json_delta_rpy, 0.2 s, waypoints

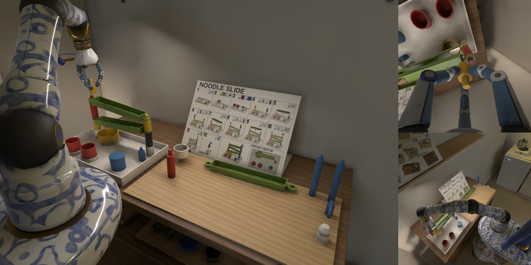R 530 415 258, 10 7 -99, 77 63 12, 22, tips 0 -19 146, 16 9 146, -17 10 146. Base. Camera -151 -484 554, 78 45 -44, 50 -87 0

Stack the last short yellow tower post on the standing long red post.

{"arm": {"position": {"x": 3.7, "y": 13.7, "z": 0.0}, "rotation": {"roll": 0.1, "pitch": 0.0, "yaw": 0.0}, "grip": 0.05, "thumb": {"thumb_x": 0.0, "thumb_y": 14.3, "thumb_z": -6.6}, "index": {"index_x": -17.8, "index_y": -9.3, "index_z": -9.2}, "middle": {"middle_x": 17.9, "middle_y": -10.1, "middle_z": -10.0}}, "base": {"forward": 0.5, "left": 0.5, "turn_left": 0.0}}
